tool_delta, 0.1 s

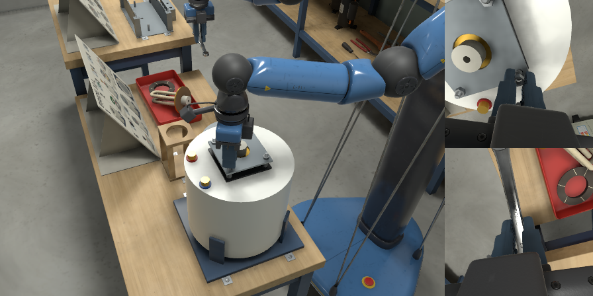R -71 761 1352, 0 100 0, -97 0 -25, 13. L 23 669 662, 0 100 0, -15 0 -99, 12. Base. Camera 1691, 1 69 72, 100 -1 0

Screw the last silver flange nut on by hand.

R500500500500500500487 L500501506500500500488
